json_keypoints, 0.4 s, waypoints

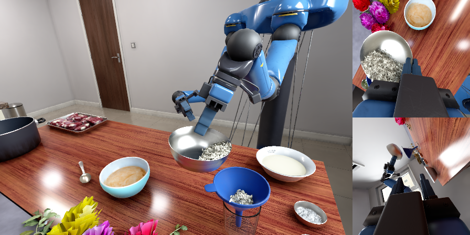R 576 232 128, 8 100 -6, -38 -3 -92, 45. L 661 559 210, 46 -7 -89, -41 -90 -15, 6. Camera 835 966 422, -24 -90 -37, -96 28 -6
{"right": {"points": [566.7, 112.6, 135.4, 588.2, 233.0, 158.0, 563.3, 231.0, 97.5]}, "left": {"points": [606.0, 567.4, 316.1, 655.8, 547.7, 207.9, 666.7, 571.3, 211.8]}}

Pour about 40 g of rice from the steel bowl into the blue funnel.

{"right": {"points": [566.4, 112.3, 135.7, 587.9, 232.7, 158.4, 562.9, 230.7, 97.9]}, "left": {"points": [628.4, 486.4, 293.9, 673.6, 464.6, 184.5, 685.3, 480.4, 188.0]}}
